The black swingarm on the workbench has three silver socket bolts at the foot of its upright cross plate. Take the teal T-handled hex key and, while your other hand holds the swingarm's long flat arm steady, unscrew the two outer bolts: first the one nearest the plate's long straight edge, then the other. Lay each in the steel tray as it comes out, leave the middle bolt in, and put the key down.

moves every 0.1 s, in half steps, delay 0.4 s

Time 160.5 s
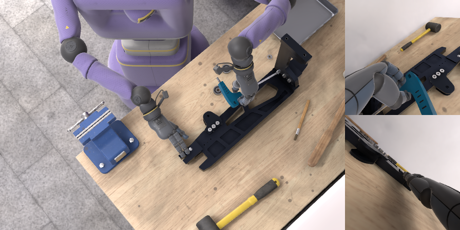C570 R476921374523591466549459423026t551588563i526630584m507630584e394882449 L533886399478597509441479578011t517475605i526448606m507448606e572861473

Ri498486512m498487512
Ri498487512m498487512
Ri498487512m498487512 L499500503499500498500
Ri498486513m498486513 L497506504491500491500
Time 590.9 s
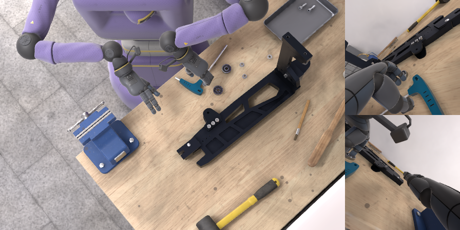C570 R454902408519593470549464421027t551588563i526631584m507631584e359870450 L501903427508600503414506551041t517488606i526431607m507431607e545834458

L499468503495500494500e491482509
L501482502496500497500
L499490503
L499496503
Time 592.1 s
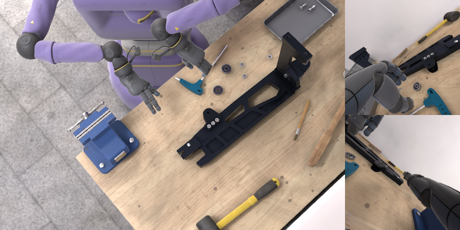C570 R454902408519593470549464421027t551588563i526631584m507631584e359871450 L501887427519598495416519550041t517488606i526431607m507431607e540822464

hold
hold
hold
hold
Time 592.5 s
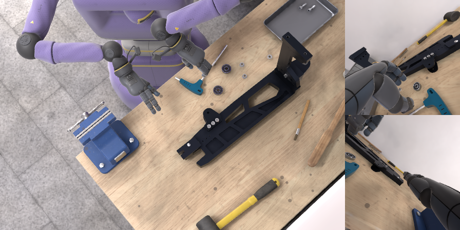C570 R454902408519593470549464421027t551588563i526631584m507631584e359871450 L501887427519598495416519550041t517488606i526431607m507431607e540822464

done
